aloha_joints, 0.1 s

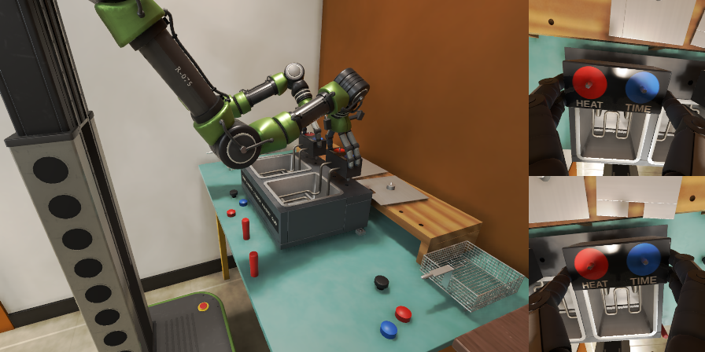R joints -6 25 88 38 -95 102, 644 -95 991, 18 -2 -98, 0 -100 2, 114, tips 0 -64 145, 12 66 147, -12 66 147. L joints -5 24 89 39 -96 102, 641 103 991, 18 1 -98, 1 -100 -1, 113, tips 0 64 145, 12 -67 146, -12 -67 147. Torso joints 702. Base. Camera 136 -801 1321, 30 85 -43, 94 -34 -3
[-0.094, 0.417, 1.549, 0.674, -1.671, 1.778, 0.90, 0.000, 0.064, 0.145, 0.012, -0.067, 0.146, -0.012, -0.067, 0.147, -0.113, 0.429, 1.533, 0.661, -1.666, 1.779, 0.90, 0.000, -0.064, 0.145, 0.012, 0.066, 0.147, -0.012, 0.066, 0.147, 0.702, 0.000, 0.000, 0.000]

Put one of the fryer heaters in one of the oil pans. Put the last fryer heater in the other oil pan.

[-0.093, 0.413, 1.551, 0.674, -1.668, 1.776, 0.78, 0.000, 0.020, 0.145, 0.012, -0.028, 0.147, -0.012, -0.029, 0.149, -0.112, 0.426, 1.533, 0.662, -1.662, 1.776, 0.78, 0.000, -0.021, 0.145, 0.012, 0.029, 0.149, -0.012, 0.029, 0.149, 0.702, 0.000, 0.000, 0.000]
